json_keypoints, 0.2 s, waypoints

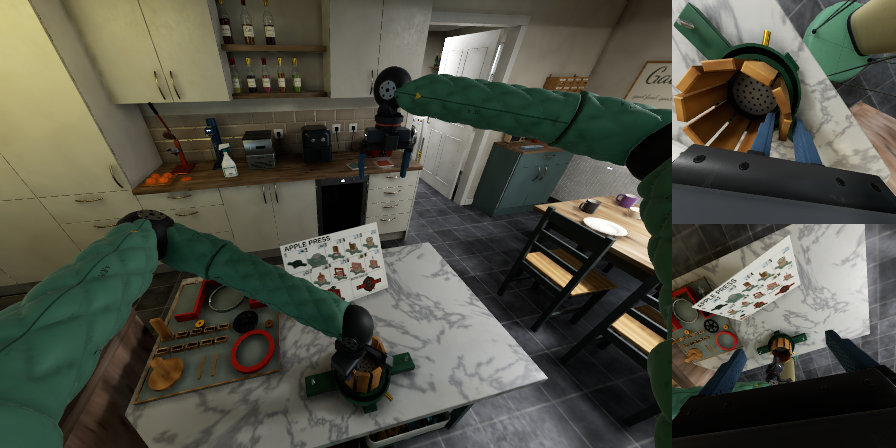R 761 -208 571, 0 0 -100, 0 -100 0, 110. L 444 -83 139, 0 0 -100, -68 73 0, 26. Base. Camera 155 -13 822, 82 -8 -56, -10 -99 0
{"right": {"points": [761.0, -208.5, 691.1, 760.8, -143.5, 571.0, 760.7, -273.5, 571.1]}, "left": {"points": [445.0, -83.0, 258.7, 428.8, -66.6, 138.7, 460.0, -99.9, 138.6]}, "base": [0.0, 0.0, 0.000]}

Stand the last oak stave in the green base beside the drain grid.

{"right": {"points": [760.9, -208.4, 691.1, 760.8, -143.5, 571.1, 760.6, -273.5, 571.2]}, "left": {"points": [444.5, -82.1, 273.4, 428.4, -65.8, 153.5, 459.5, -99.2, 153.4]}}
